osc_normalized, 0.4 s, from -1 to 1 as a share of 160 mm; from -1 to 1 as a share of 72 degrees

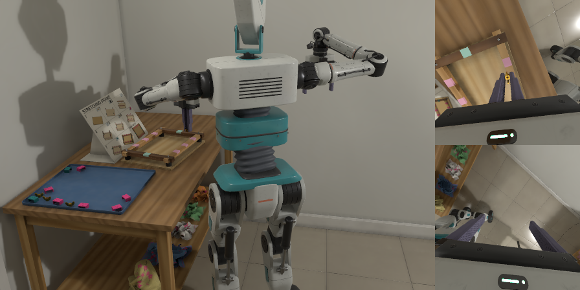R 310 -429 1077, 0 0 -100, 0 -100 0, 128. L 511 177 880, -1 0 -100, -76 -65 0, 14. Base. Camera -1529 538 1623, 90 -23 -38, -25 -97 -3

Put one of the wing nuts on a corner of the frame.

[0.000, 0.000, 0.000, 0.000, 0.000, 0.000, -1.00, 0.394, -0.379, 0.021, -0.002, -0.001, -0.068, 0.99, 0.000, 0.000, 0.000]
